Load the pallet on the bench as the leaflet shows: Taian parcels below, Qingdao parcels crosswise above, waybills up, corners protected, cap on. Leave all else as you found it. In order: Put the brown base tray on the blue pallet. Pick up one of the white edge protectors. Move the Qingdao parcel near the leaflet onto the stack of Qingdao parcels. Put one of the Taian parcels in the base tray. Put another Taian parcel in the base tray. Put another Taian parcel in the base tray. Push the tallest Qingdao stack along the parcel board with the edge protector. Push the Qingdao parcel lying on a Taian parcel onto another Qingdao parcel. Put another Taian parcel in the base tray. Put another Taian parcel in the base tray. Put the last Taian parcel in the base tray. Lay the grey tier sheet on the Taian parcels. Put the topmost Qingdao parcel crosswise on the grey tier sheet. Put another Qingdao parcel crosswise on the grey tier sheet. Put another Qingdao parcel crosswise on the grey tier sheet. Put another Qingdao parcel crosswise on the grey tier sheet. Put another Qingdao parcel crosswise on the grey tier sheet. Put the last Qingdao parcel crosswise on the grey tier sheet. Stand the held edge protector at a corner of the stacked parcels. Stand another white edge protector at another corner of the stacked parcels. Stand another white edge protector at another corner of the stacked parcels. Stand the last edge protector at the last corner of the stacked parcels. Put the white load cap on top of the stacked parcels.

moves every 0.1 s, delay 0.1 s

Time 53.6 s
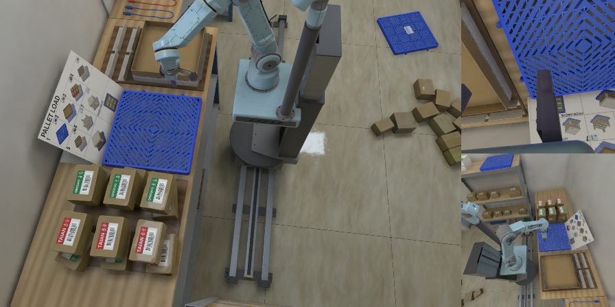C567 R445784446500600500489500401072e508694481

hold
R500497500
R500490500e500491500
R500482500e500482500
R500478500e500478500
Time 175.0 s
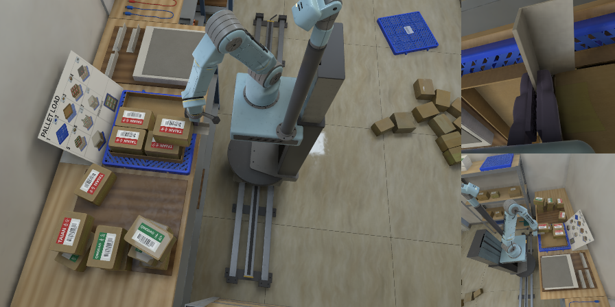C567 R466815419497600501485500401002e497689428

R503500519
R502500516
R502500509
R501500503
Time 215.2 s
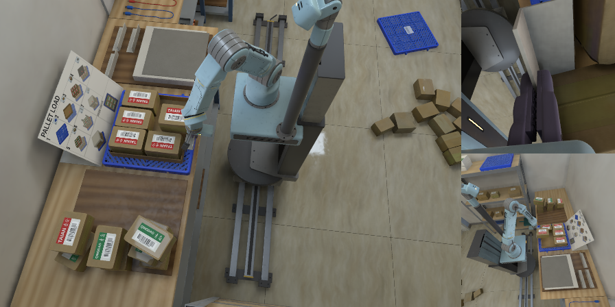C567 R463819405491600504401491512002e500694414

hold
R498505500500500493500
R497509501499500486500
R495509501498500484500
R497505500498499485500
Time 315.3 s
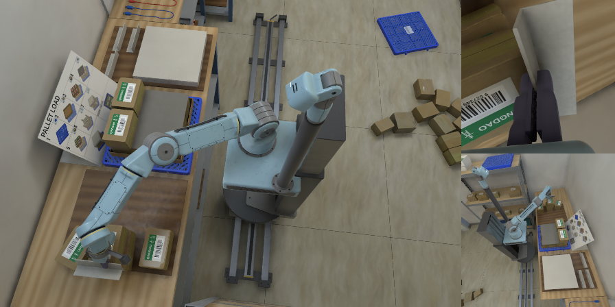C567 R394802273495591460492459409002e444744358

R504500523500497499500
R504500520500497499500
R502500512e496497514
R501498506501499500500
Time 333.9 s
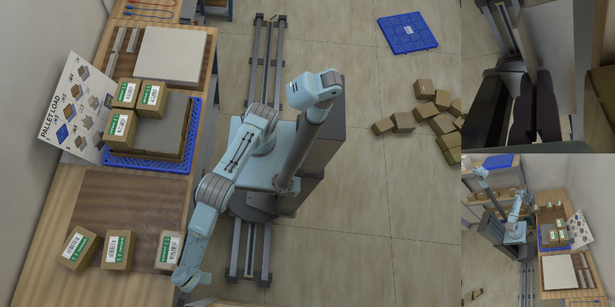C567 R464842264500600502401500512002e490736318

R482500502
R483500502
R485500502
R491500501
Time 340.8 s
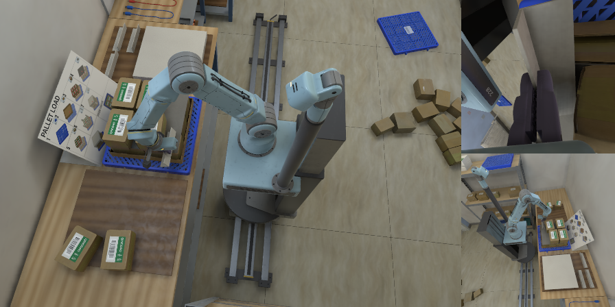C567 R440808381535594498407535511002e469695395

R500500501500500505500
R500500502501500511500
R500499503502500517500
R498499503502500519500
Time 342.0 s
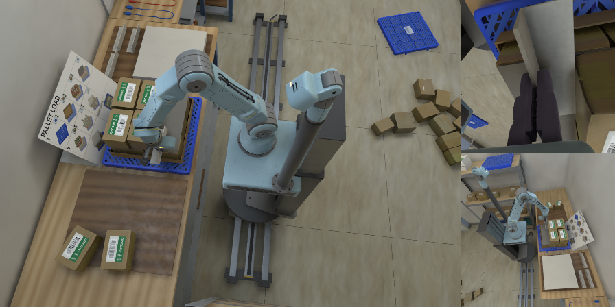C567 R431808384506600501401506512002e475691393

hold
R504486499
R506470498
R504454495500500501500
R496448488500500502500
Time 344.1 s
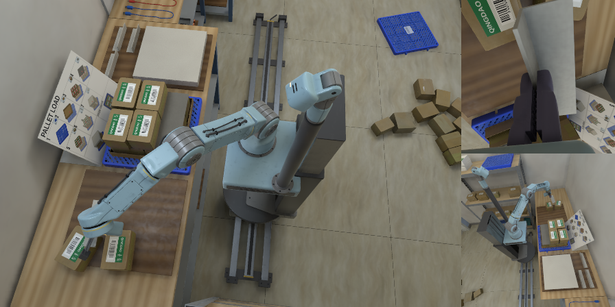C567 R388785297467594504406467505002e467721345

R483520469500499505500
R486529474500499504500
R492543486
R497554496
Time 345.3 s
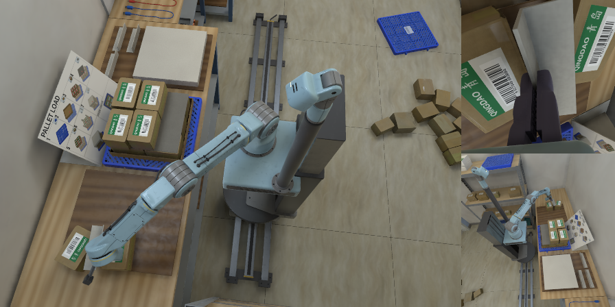C567 R380815282460591503409460504002e460750333

R500515501
R500518500
R504514499501499500500
R515507499
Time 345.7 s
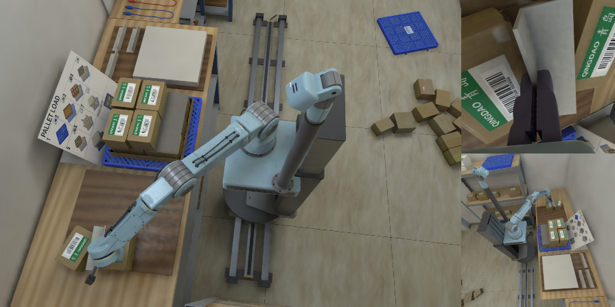C567 R380821282460591503409460504002e459753333

R525502499500498500500
R530500499
R531500499500498499500
R531500499
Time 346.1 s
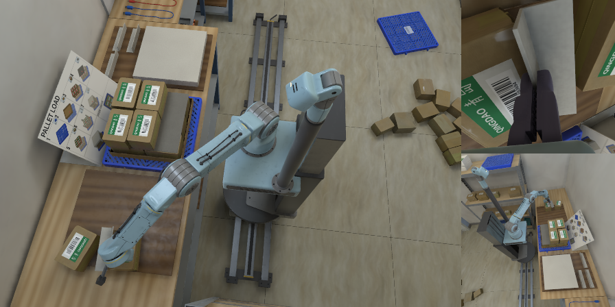C567 R391823282460591503409460501002e466741332

R531499500500499500500
R530499500
R530500500
R531500501500501500500
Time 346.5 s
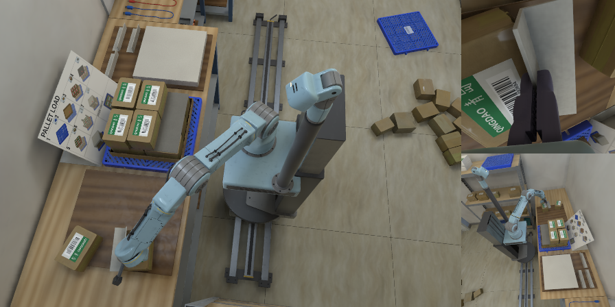C567 R402823282460591502409460500002e472734330

R530500501501503500500
R531500501501503499500
R531500501500503499500
R531500501500504500500
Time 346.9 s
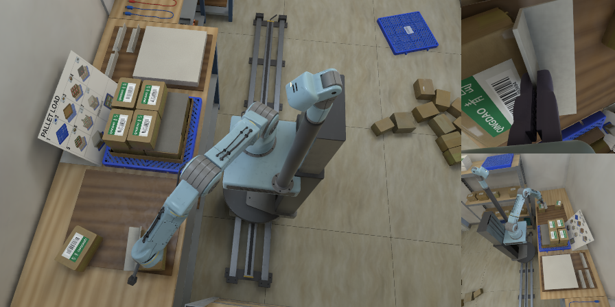C567 R417823282460592504408460502002e483725327

R530500500500505500500
R529500499500505500500
R523500500500505500500e524496490
R513500500e518499491
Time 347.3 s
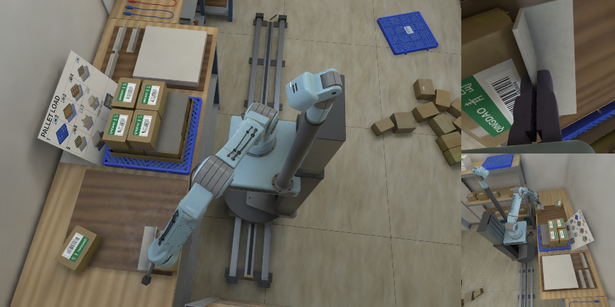C567 R429823283460591506409460508002e491723325

R506496499
R505485497500500499500
R513478491500500497500
R532487481499500494500
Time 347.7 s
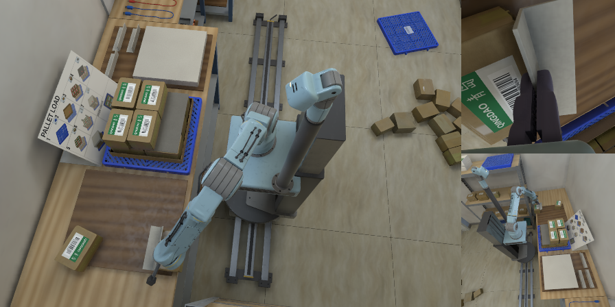C567 R433820282461592507409460510002e496720324

R548500473499500492500
R555505470500500492500
R554505471499500492500
R547504474499500492500
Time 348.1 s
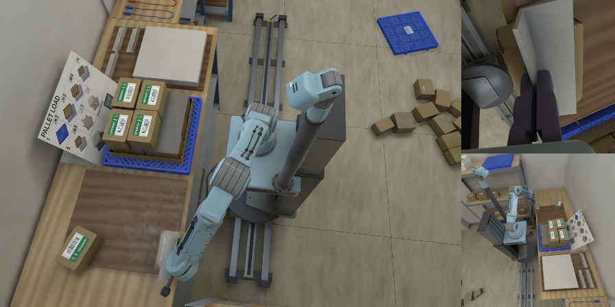C567 R451817272471595506405470511002e502719322

R535503480499500494500
R518502490500500497500
hold
hold
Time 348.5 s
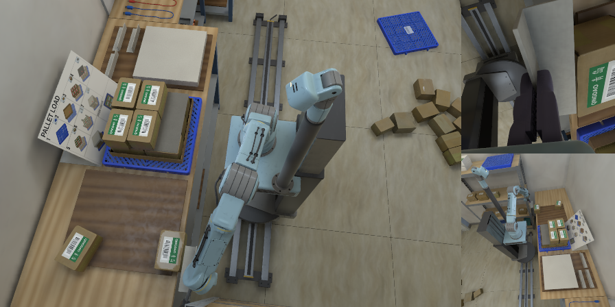C567 R467819263479598506403478511002e507721320

hold
R499513500499500489500
R497527501497500479500
R494539501497500483500
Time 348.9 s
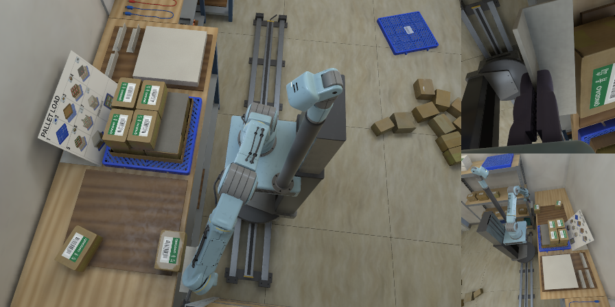C567 R467821263485599505402484511002e504722320

R498544500499500492500e474529494
R502540499
R499528501
R500513501499500500500
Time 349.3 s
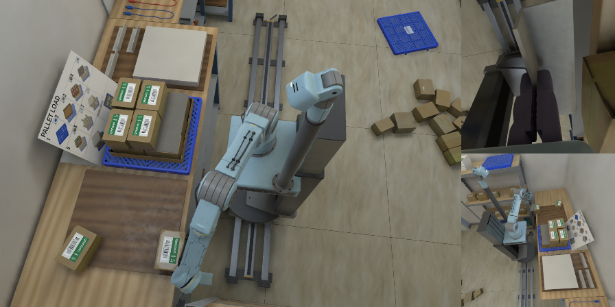C567 R466838263501600503401500511002e491734318

R499505500
R492501501
R486500502
R482500502
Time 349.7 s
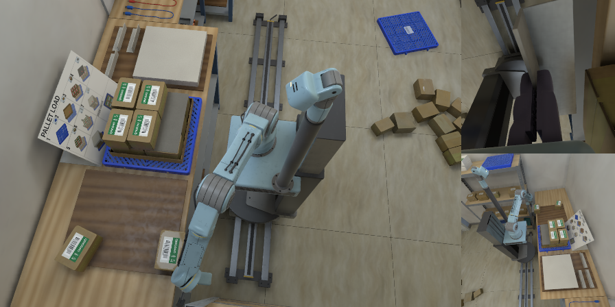C567 R464842264501600503401500511002e490736317

R482500502
R483500502
R484500502
R490500501
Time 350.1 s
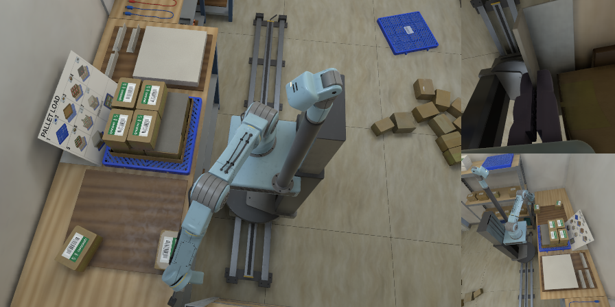C567 R457842264501600502401501511002e486738318

R496499500
R500494500501500505500
R500490500501500509500
R502487499501500507500
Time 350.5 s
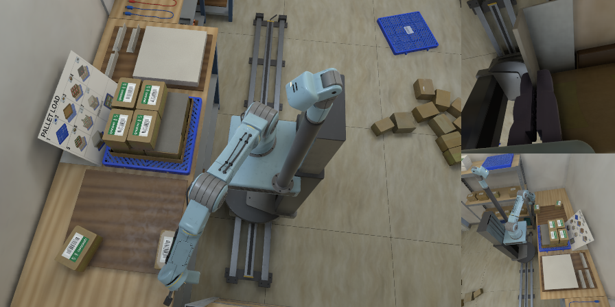C567 R454840265496600503401496511002e488737318

R501488501501500504500
R499491500
R500496500
hold
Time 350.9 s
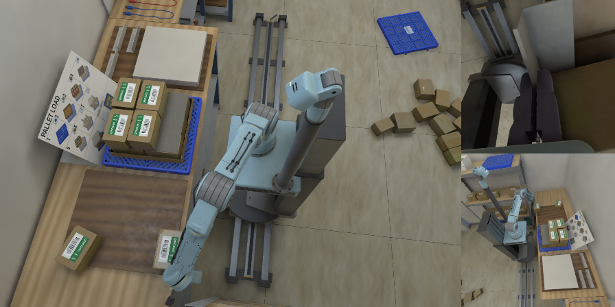C567 R454836265491600503401491511002e491734318

hold
R501490500
R500479500
R500467500
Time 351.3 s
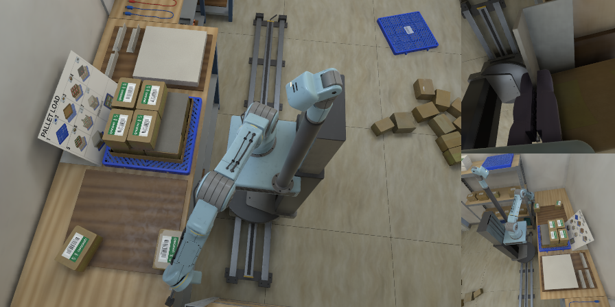C567 R454835265491600503401491511002e491733318

R500460501
R500449500
R500442502e506472517
R501440508e506468522
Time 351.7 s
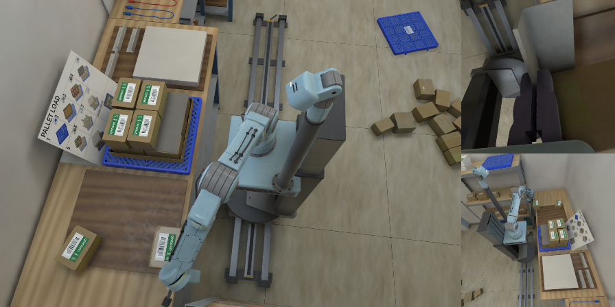C567 R454817265491600503401491511002e494723323

R500443518
R501454535
R502469550
R502484558
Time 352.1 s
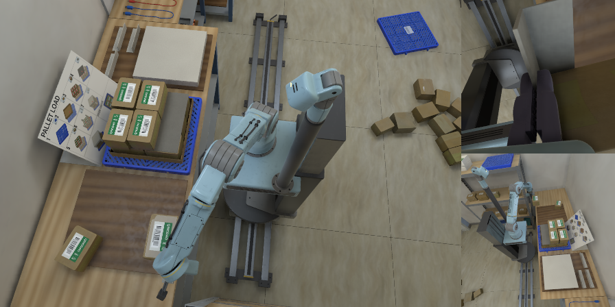C567 R455794273491600503401491511002e497707335

R502494562
R502499564
R501500563
R499500564
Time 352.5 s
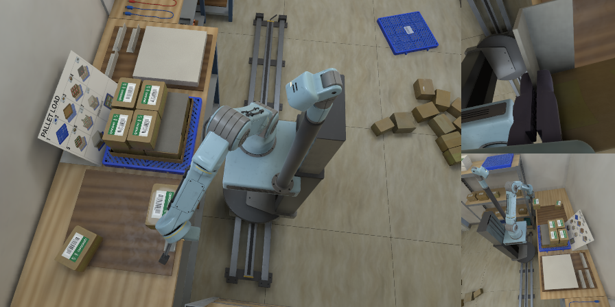C567 R456790299491600503401491511002e501693352

R497500563
R495500564
R494499563
R492499562
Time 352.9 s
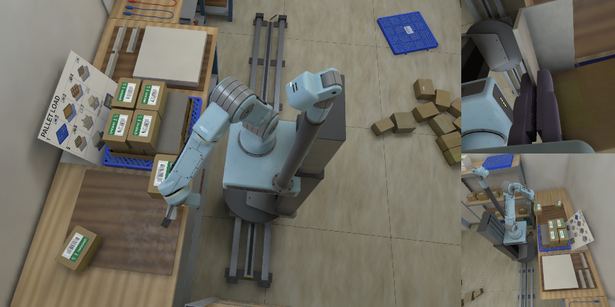C567 R455790327491600503401491511002e503684368

R490500563
R490500562501501501500
R490499563
R491499563
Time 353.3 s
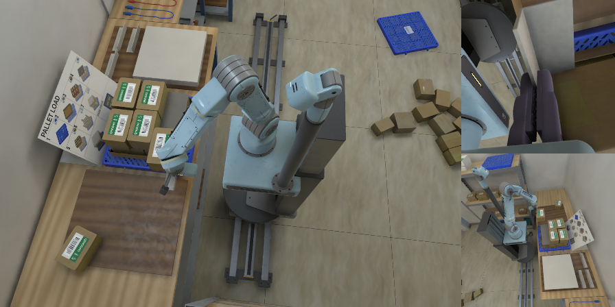C567 R451790354491600503401490511002e505680381

R494500562
R498500563
R501499564
R505499562
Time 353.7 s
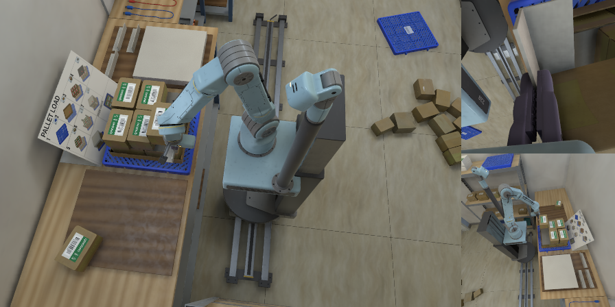C567 R448790382490599503401490512002e507678392

R508499562
R511499563
R513499562
R515500561
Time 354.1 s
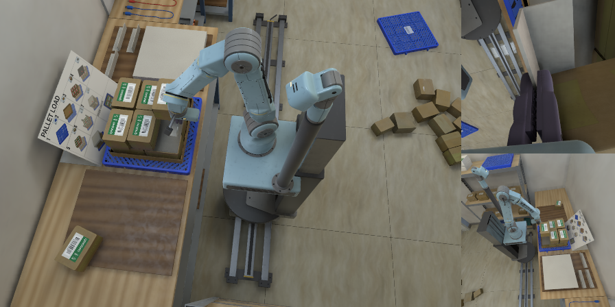C567 R452790409490599502401490512002e509677400

R515501560
R515504560
R514508555
R510517540
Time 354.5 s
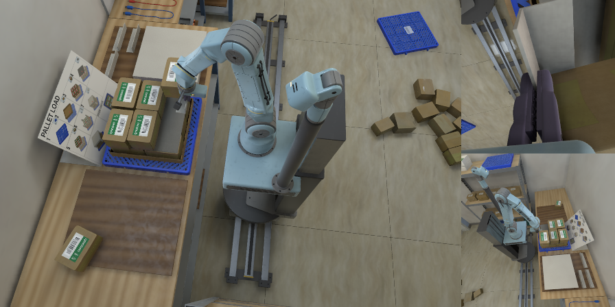C567 R458790435490599502401490512002e509677407

R506525524
R502526511
R501521504
R500511500
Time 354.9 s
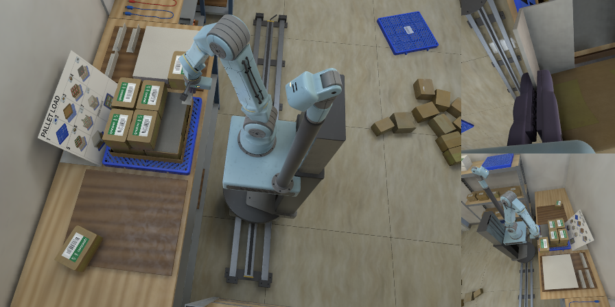C567 R462800447490600503401490512002e498681414

hold
hold
R500499500
hold
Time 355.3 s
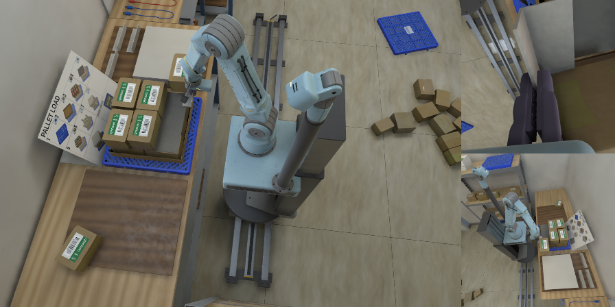C567 R462803447490599503401490512002e496682416

B500508500
B499523500
B499538500
B500548500
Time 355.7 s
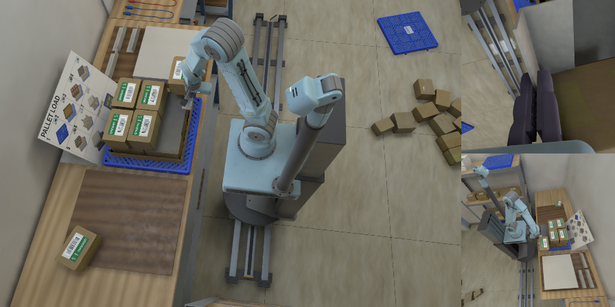C567 R461803441490599502401490512002e496682412

B500550500
B500546500
B500535500
B500520500
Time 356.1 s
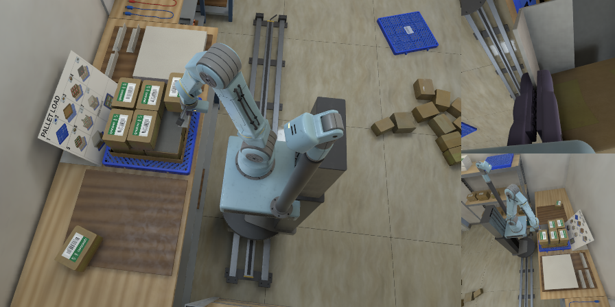C567 R459803420490599503401490512002e493682391

hold
hold
hold
hold
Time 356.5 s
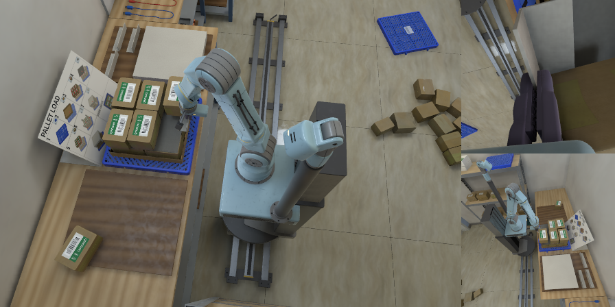C567 R458803418490599503401490512002e493682386

hold
hold
R499508499500500497500
R499515499500500494500
R496515500500500490500
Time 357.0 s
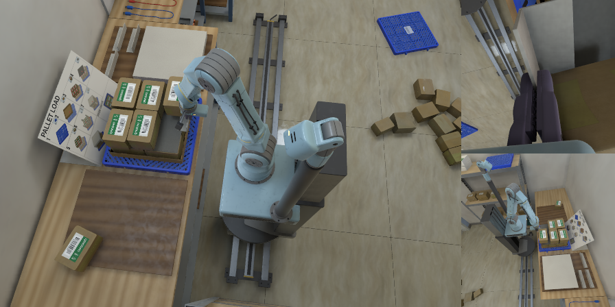C567 R458804417492600502401492512002e491683386

R496510500499500486500
R496504499499500484500
R496499500499500483500
R497496501499500484500
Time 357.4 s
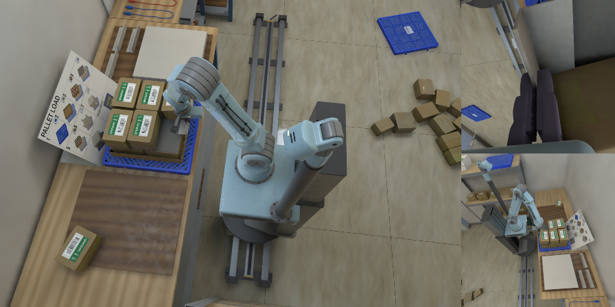C567 R457809417512599500401512512002e478688383

R498497501499500485500
R506498500499500491500
R515498498499500495500
R522499497
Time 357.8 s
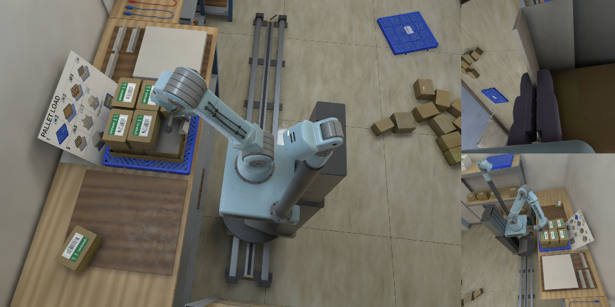C567 R457807417532595499406532512002e470693380

R524502496499500498500
R522502497
R517502498500500499500
R510501499
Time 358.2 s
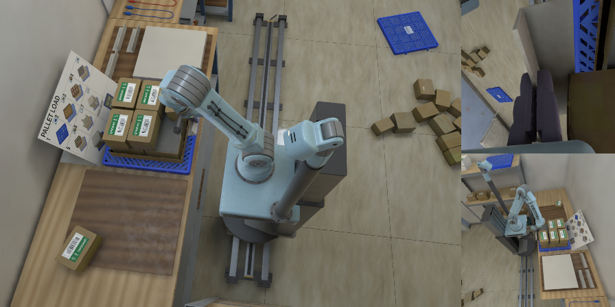C567 R467808416534594498407534511002e473691380

R504500500500500501500
R501500501501500505500
R500500501502500511500
R499499501502500517500
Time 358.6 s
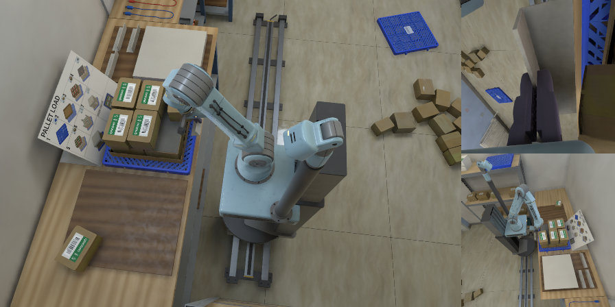C567 R469808416532595498406532512002e475690381

R497499502502500520500
R489499503502500515500
R480499504501500507500
R478500504
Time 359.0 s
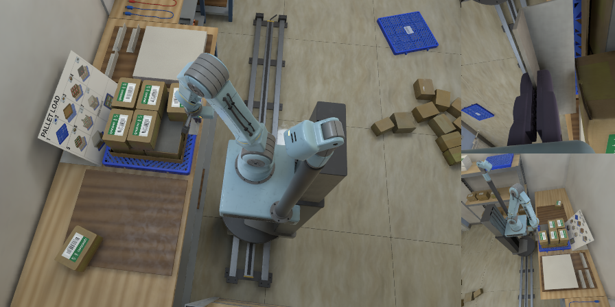C567 R467808417508600501401507512002e485685385

R484500503
R491500501
R496500501
hold
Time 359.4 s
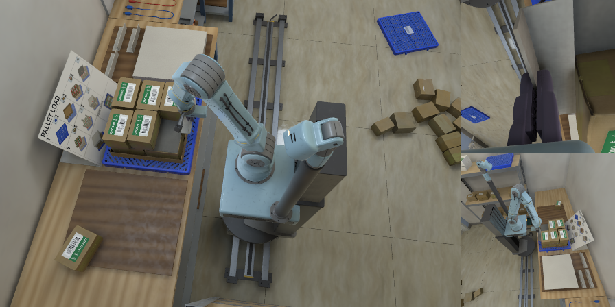C567 R460808418506600501401506512002e482686385

hold
hold
R504486499
R507470499
